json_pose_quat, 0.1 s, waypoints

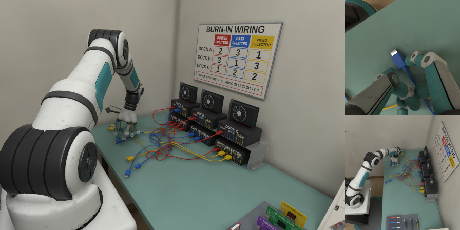R 380 516 824, -34 -5 -94, 93 15 -34, 39, tips 0 28 100, 20 -6 147, 16 22 108, -16 22 108, -19 -6 146. Base. Camera 51 -343 1305, 56 75 -36, 81 -58 6
{"arm": {"position": [0.380, 0.516, 0.824], "rotation": [0.112, -0.637, -0.751, 0.131], "gripper": 0.039, "thumb": [0.000, 0.028, 0.100], "index": [0.020, -0.006, 0.147], "middle": [0.016, 0.022, 0.108], "ring": [-0.016, 0.022, 0.108], "little": [-0.019, -0.006, 0.146]}, "base": [0.000, 0.000, 0.000]}

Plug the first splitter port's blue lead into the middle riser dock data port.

{"arm": {"position": [0.380, 0.516, 0.814], "rotation": [0.110, -0.639, -0.751, 0.128], "gripper": 0.038, "index": [0.020, -0.006, 0.146]}, "base": [0.000, 0.000, -0.001]}
